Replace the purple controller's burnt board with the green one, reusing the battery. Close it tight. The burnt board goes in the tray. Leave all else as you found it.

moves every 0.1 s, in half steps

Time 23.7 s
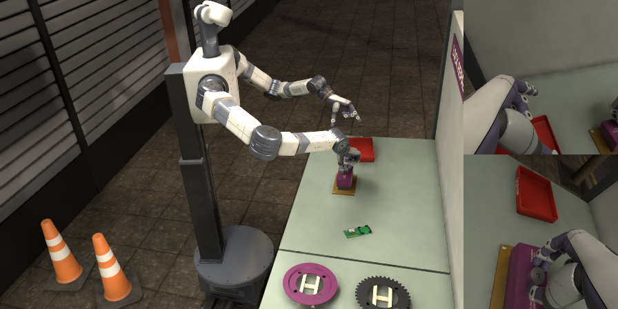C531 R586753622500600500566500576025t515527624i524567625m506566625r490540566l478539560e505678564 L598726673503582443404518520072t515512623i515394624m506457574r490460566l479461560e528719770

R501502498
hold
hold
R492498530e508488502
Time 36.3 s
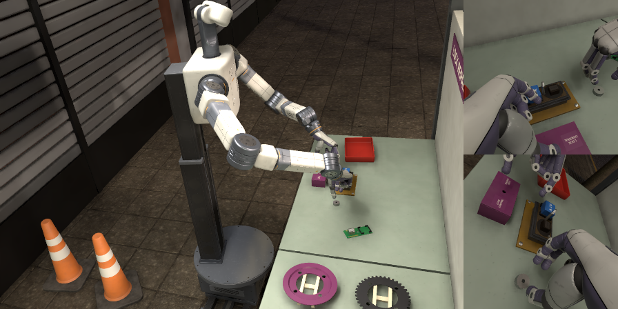C531 R571758590500600500556500583032t515523624i523571626m506570625r490541566l478539560e486678554 L571750634482585450406499533045t515494624i515413625m506456574r490460566l479461559e528725744

L591464475492500502500
L597484473492500502500
L578496478493500500500
L538500490
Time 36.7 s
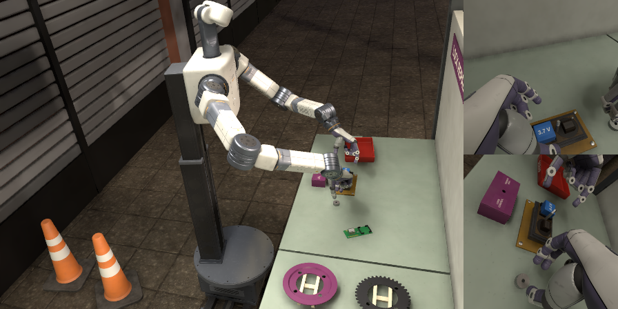C531 R571758590500600500556500583032t515523624i523571626m506570625r490541566l478539560e486678554 L589747629480582446406499533045t515494624i515413625m506456574r490460566l479461559e535718736

hold
L499500502
hold
L500510500t500489500i500512500
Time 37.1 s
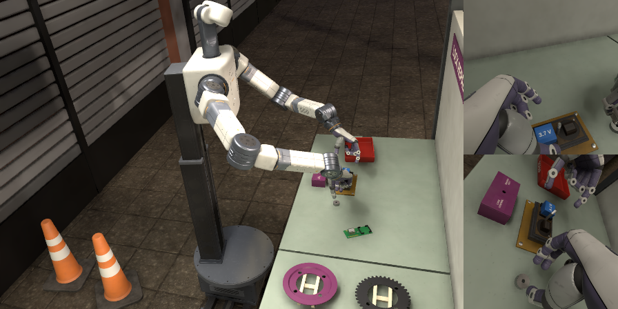C531 R571758590500600500556500583032t515523624i523571626m506570625r490541566l478539560e486678554 L589747629481582446406500533044t515494624i515413625m506456574r490460566l479461559e536718736

L497528501
L496538500t500490500i500506500e495508501
L497538501i500504500m500500499
L499538502t500499500i500502500m501500500
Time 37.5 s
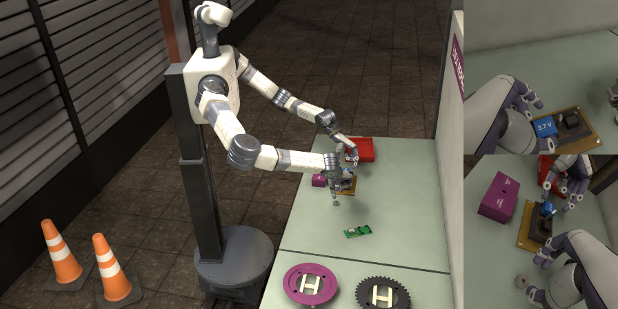C531 R571758590500600500556500583032t515523624i523571626m506570625r490541566l478539560e486679554 L589754629481582446406500533028t515483625i515424625m506456574r490460566l479461559e534719736

L500536500t500499500i500504500m501500500
L500528500t501489498i501512498m500500498r500500498l500499498
Lt500499500i500499500m499500500r500500501l501500500
Lr500500501
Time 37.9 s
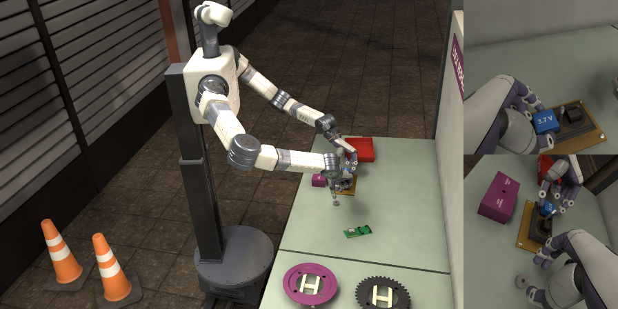C531 R571758590500600500556500583032t515523624i523571626m506570625r490541566l478539560e486679554 L588759629481582446406500533020t515478624i516429625m506456573r490460566l479461559e533721735

Lr500500501l500500501
L500500500m500500501
Rt501502500i500498500m500499500 Lt500494500i500507500
Rt501507499i500496499m500497499r500500499l501501498 Li500510500
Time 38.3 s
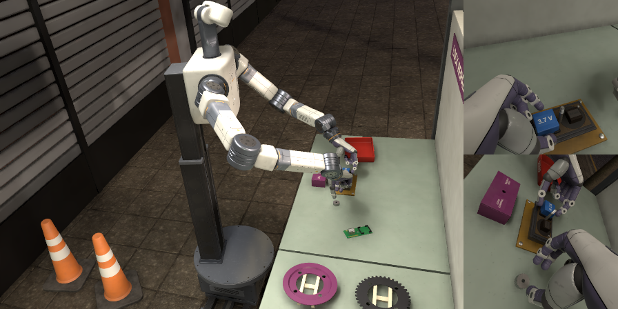C531 R571758590500600500556500583030t515524624i523570626m506570625r490541566l478539560e486679554 L589759629481582446406500533021t515478625i515428626m506456574r490460566l478461559e533721735

Rt500502500i500498500m500499500r500499500l501500500 Li500505500
Rt500507499i500496499m500497499r500500499l500500499 Lt500495500i500505500
Rt500497501i500501501m500501501r500500501l500500501 Lt500497499i500504499
Lt501492498i501509498m500500498r500500498l501500498
Rt500496501 Lt501487496i501514496m500500497r500500497
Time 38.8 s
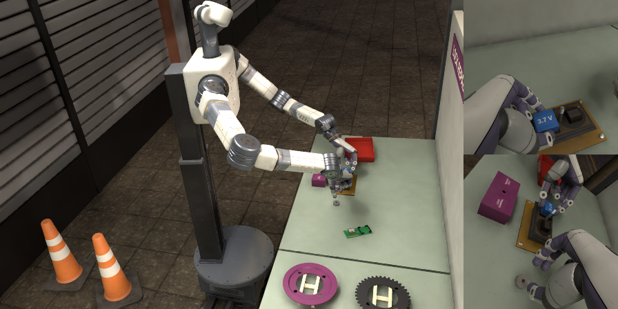C531 R571758590500600500556500583027t515526624i524568626m506569625r490540566l479539559e486679554 L588759629481582446406500533015t515474624i515433625m506456574r490460566l478461559e533721735

Ri500501500 Lt501486496m500500497r500500497l501500497
R500494500 Lt501486497i502514496m500500497r500500497
R500486500 L500498500m500500497r500500497l501500498
R502474504500504500500 L500492500t501487497m500500497r500500497l501500498
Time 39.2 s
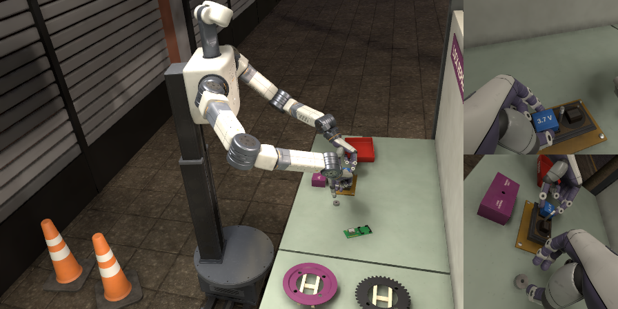C531 R571756590500600500556500583029t515525625i524569626m506569625r490540566l479539560e486678553 L588759629481582446406500533013t515473624i515433625m506456570r490460562l479461556e533721735

R506466510500514500500 L500482500m500500497r500500497l500500498
R509470517500526500500 L499462509
R510482522500532500500 L498438527m500500497r500499497l500500498
R513490526500534500500e504480498 L499440553498498499500
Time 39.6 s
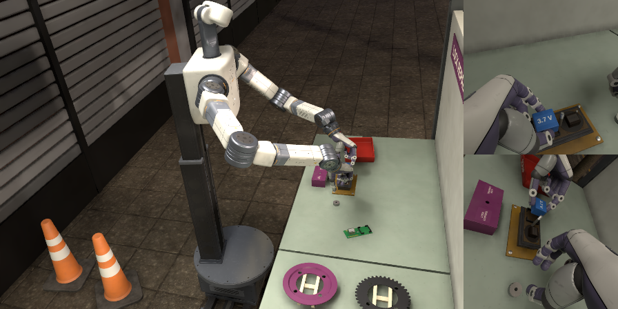C531 R572751593500600500569500573029t515525625i524569626m506569625r490540566l479539560e485675552 L588751631481582446406500533013t515473624i516433625m506456567r490460559l479461554e534719738

R514492527500536500500 L498468580499498497500m500500497l500499498
R514490527500536500500 L495496596499498497500e485504593
R513492526500536500500 L496504602498498496500m500499498r499499499e480502597
R514494524500538500500 L495506604498498496500
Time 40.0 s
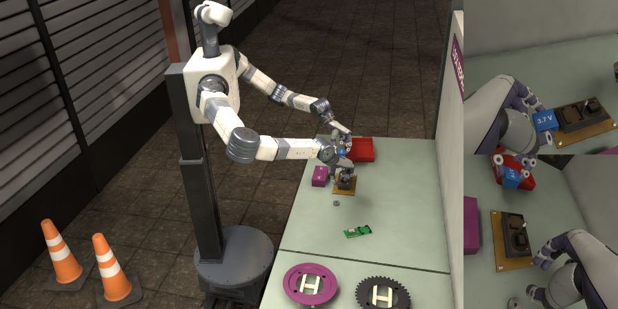C531 R575749599500600500585500552029t515525625i524569626m506569625r490540566l479539560e487671552 L588747650485582445405503531013t515473624i516433625m506456564r490459557l478460552e531720757

R514496524502536501500 L494508601499498497500l500499499
R514494524500536500500 L494508601499498497500r500499499
R514496524500536500500 L494508601498496496500
R515496525500538500500 L495510604
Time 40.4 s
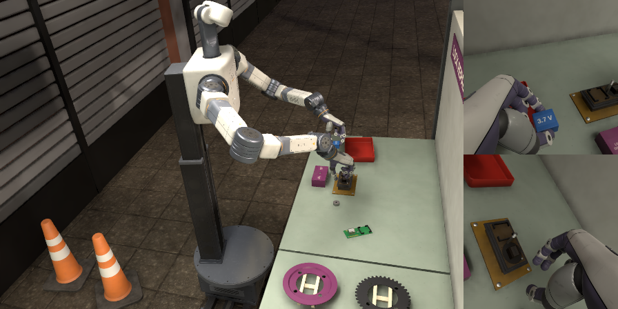C531 R578748604500600500596500528029t515525625i524569626m506569625r490540566l479539560e490673554 L586749672488582443404506528014t515473624i516433625m506455563r490458556l478459551e524719776

R513498526500538500500 L496512602499498497500e466470587
R514498524500536500500 L497514600499498497500e463466583
R514498524500536500500 L496518602498498496500e459464578
R514498524500536500500 L495520599498496496500e459460574
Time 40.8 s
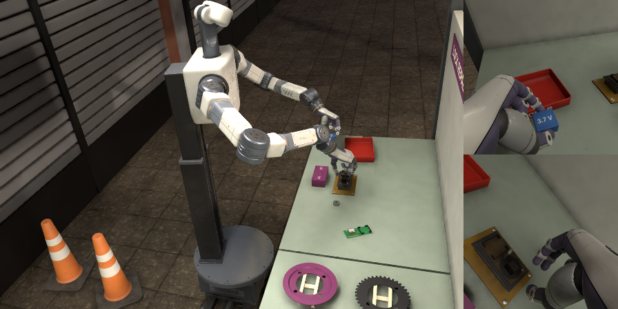C531 R581748609500600500600500500029t515525625i524569626m506569625r490540566l479539560e495677557 L586752694491581442404509527014t515473624i516433625m506455563r490458556l478459551e515713794

R514498524500536500500 L495520599499496497500
R513500526500536500500 L497514577499498497500
R513500526500538500500 L498506538
R511500518500528500500
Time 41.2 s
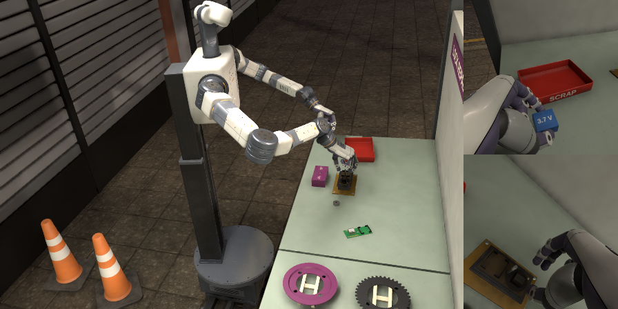C531 R584747615500600501596500473029t515525625i524569626m506569625r490540566l479539560e503681563 L585755710494581442404511525014t515473624i516433625m506455563r490458556l478459551e509705805

R505502507500512500500
L501500498
hold
hold
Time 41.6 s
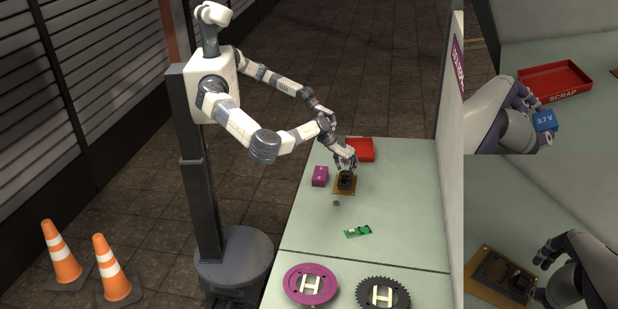C531 R585747616500600501595500468029t515525625i524569626m506569625r490540566l479539560e504682564 L585755710494581442404511525014t515473624i516433625m506455563r490458556l478459551e510705805

R500518500 L500500500
R499536497e503510506
R498542499e503510506
R500538500500500500500
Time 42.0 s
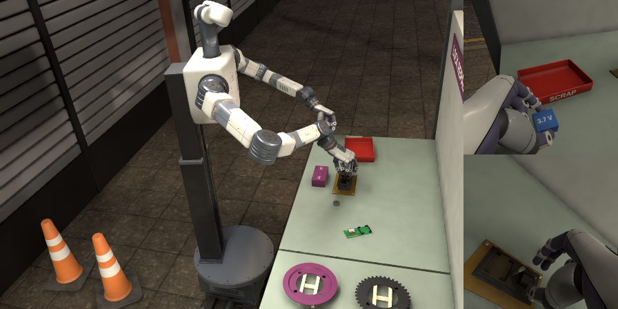C531 R585753616500600501595500468029t515525625i524569626m506569625r490540566l479539560e505683565 L585755710494581442404511525014t515473624i516433625m506455563r490458556l478459551e510705805

R500538500
R499536502
R500520500
hold
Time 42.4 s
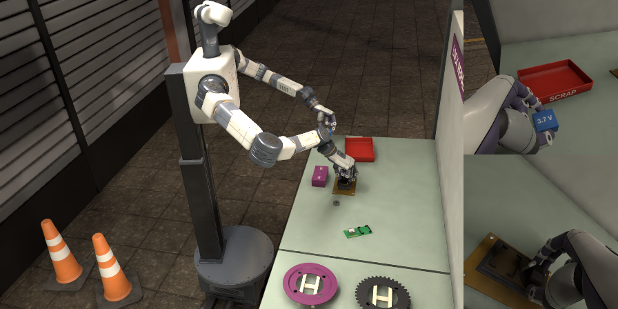C531 R585760616500600500595500468029t515525625i524569626m506569625r490540566l479539560e505687566 L585755710494581442404511525014t515473624i516433625m506455563r490458556l478459551e510705805

hold
hold
Rt500506500i500494500m500495500
R500500500
Rt500506500i500493500m500494500
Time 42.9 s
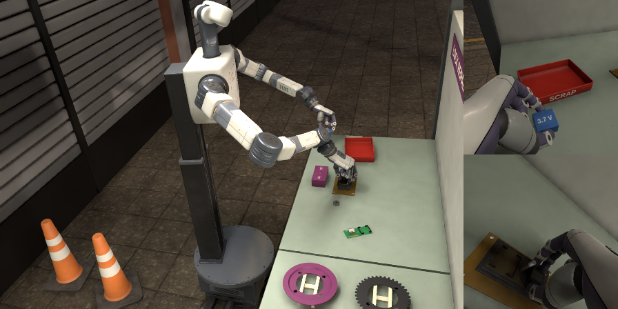C531 R585760616500600500595500468021t515529625i524565626m506565626r490540566l479539560e505687566 L585755710494581442404511525014t515473624i516433625m506455563r490458556l478459551e510705805

Rt500502500i500495500m500494500
Rt500504499i500498499m500499499l500500499
Rt501508497i499496498m500498498r500500497l500500498
Rt501512496i499496498m500497498l501500497
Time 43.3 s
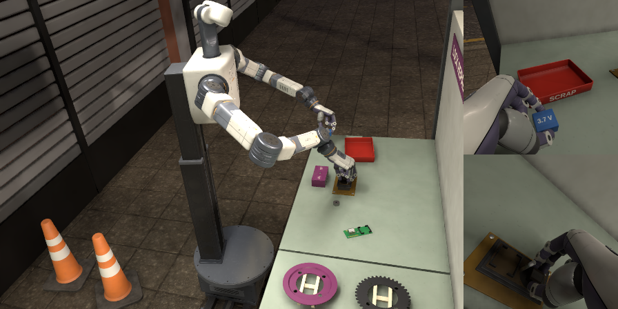C531 R584760616500600501595500468017t515530624i524562625m506563625r490540565l479539559e505687566 L585755710494581442404511525014t515473624i516433625m506455563r490458556l478459551e510705805

Ri499495498r500500497
Ri499494498m500496498r500500497l501501497
R500498500
R500488500r500500497l500500498
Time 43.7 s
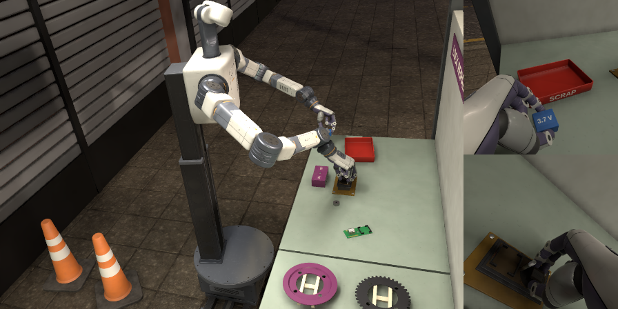C531 R584760616500600500595500468016t515532624i523562625m507562624r491540561l479540555e505687566 L585755710494581442404511525014t515473624i516433625m506455563r490458556l478459551e510705805

R500474500r500500497l500500498
R500462500
R500458500r499501497l500501498
R500458500
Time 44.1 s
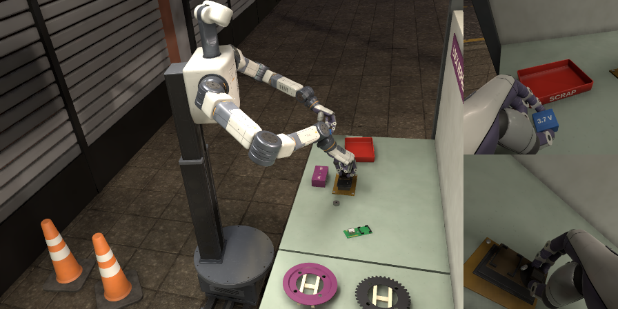C531 R584753616500600500595500468016t515532624i523562625m507563624r490541558l479540553e504684565 L585755710494581442404511525014t515473624i516433625m506455563r490458556l478459551e510705805

R500458500
R508460514500498500500m499496499r500501499l500501499e513476501
R521462535500496500500e530480515
R533474559499492502500
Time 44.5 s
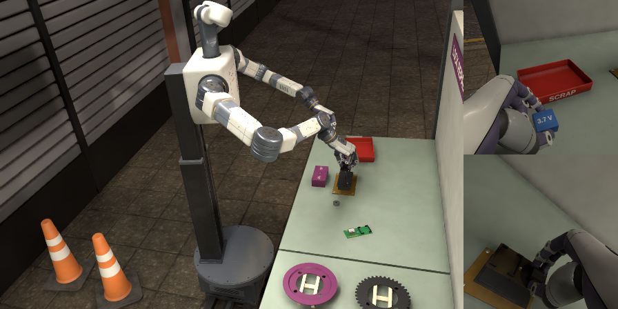C531 R586744619500600501595500469016t515532624i523562625m506563625r490542557l478542552e507680565 L585755710494581442404511525014t515473624i516433625m506455563r490458556l478459551e510705805

R543490576499490502500r500501499l500500499
R548502584500490500500
R549506587500490500500
R547510586500490500500e555510569
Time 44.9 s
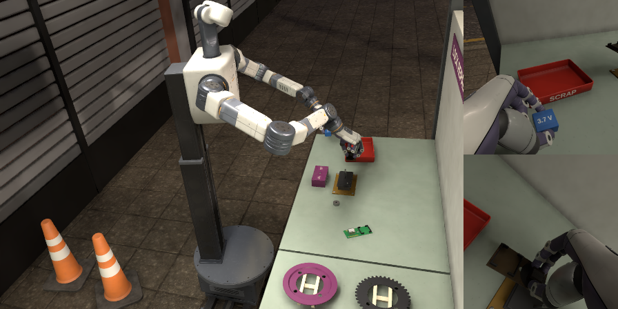C531 R596744636499600500597501476016t515532624i523562625m506563625r490542556l478542551e519682578 L585755710494581442404511525014t515473624i516433625m506455563r490458556l478459551e510705805

R546514585501490498500e551508571
R546518585501490498500e546510573
R546520585501490498500
R547524583500490500500
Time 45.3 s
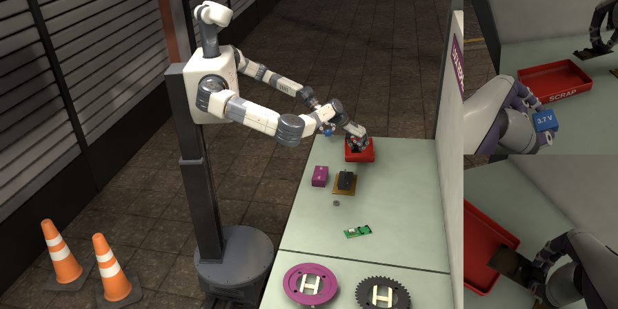C531 R606747655499600501599501484016t515532624i523562625m506563625r490542556l478542551e530684594 L585755710494581442404511525014t515473624i516433625m506455563r490458556l478459551e510705805

R546528580500490500500
R543530581501490498500
R543530581501490498500e522510594
R534526561501492498500
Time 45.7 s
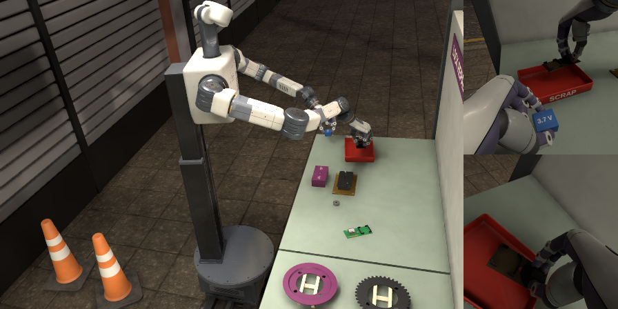C531 R616754672499600501600501491016t515532624i523562625m506563625r490542556l478542551e535688614 L585755710494581442404511525014t515473624i516433625m506455563r490458556l478459551e510705805

R518512529
R504504505
R499498497
Lt502487496r500499500l500499500
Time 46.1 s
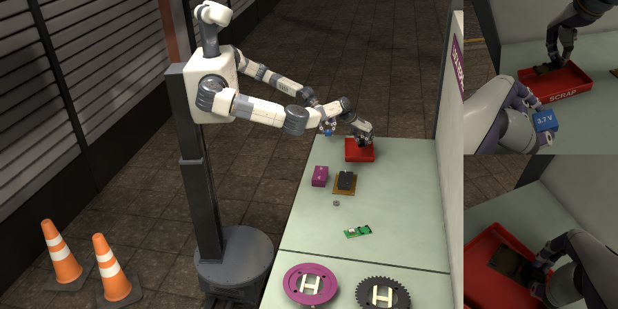C531 R618755676499600501600501493016t515532624i523562625m506563625r490542556l478542551e536688619 L585755710494581442404511525014t515473624i516433625m506455563r490458556l478459551e510705805

R494510499
R486530501501500498500
R484544500502500497500
R489546498
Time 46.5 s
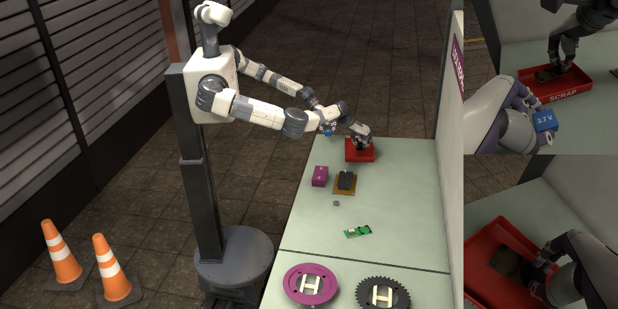C531 R616761676501600502600499493016t515532624i523562625m506563625r490542556l478542551e535692618 L585755710494581442404511525014t515473624i516433625m506455563r490457556l478458551e510705805

R497538498
R500530500
R502518501
hold
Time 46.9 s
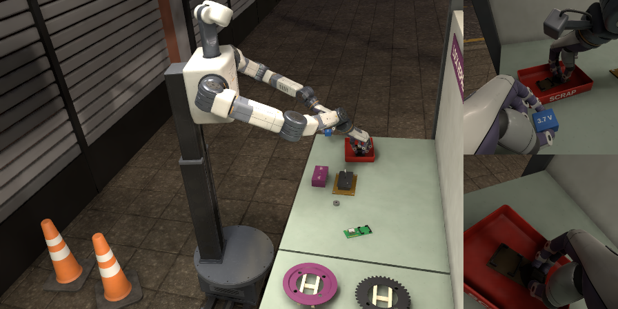C531 R615767676501600502600499493016t515532624i523562625m506563625r490542556l478542551e534695620 L585755710494581442404511525014t515473624i516433625m506455563r490457556l478458551e510705805

hold
R498500499t500510498
hold
Rt500505499i500497499m500498499
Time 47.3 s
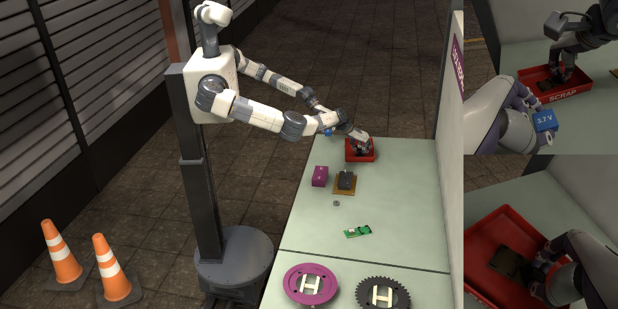C531 R615767676501600502600499493016t515532624i523562625m506563625r490542556l478542551e533695620 L585755710494581442404511525014t515473624i516433625m506455563r490457556l478458551e510705805

Rt501500500i500501500m500499500
Rt501498500i500502500m500502500
Rt500496500i500504500m500504500
Ri500504500m500504500
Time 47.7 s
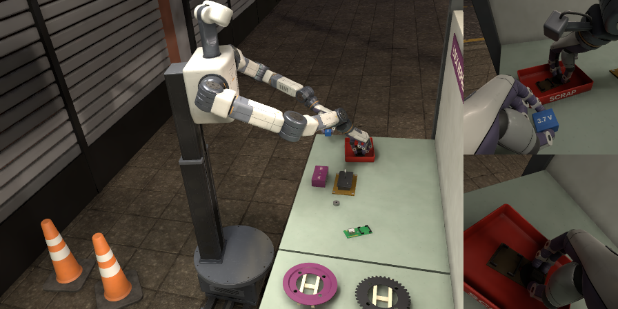C531 R615767676501600502600499493020t515529624i523564625m506565625r490542556l478542551e533695620 L585755710494581442404511525014t515473624i516433625m506455563r490457556l478458551e510705805

Rm500503500r500499502l500499501
Rt500498500i500502500m500502500r500497503
Rt500498500r500498506l501498505
Ri500501500m500501500l501499504
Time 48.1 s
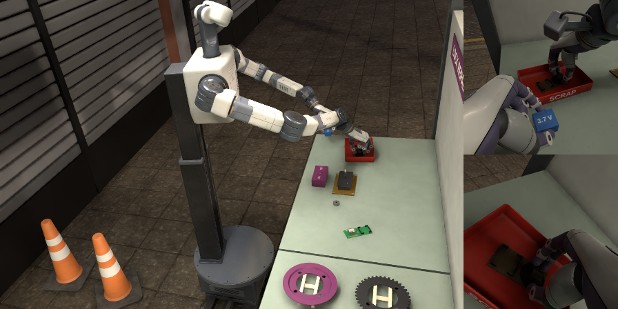C531 R615767676501600502600499493027t515526624i523568625m506568625r490540559l478540553e533695620 L585755710494581442404511525014t515473624i516433625m506455563r490457556l478458551e510705805

Rr500500503
Rr500500502l500500502
R500498500r500500502
R500484500r500500502l500500502
